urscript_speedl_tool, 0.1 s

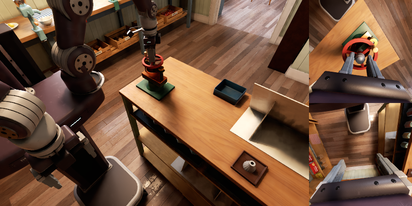R -241 428 171, 0 100 0, 66 0 75, 94. L -45 483 740, 1 100 1, 10 -1 100, 38. Base. Camera 693, -5 75 66, 100 7 0

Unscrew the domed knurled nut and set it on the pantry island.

speedl(in_tool([0.000, 0.000, 0.000, 0.00, 0.00, 0.00]), a=5) # right
rq_move(0) # right
speedl(in_tool([-0.004, 0.000, -0.001, 0.00, 0.00, 2.22]), a=5) # left
rq_move(153) # left
set_base([0.000, 0.000, 0.00])
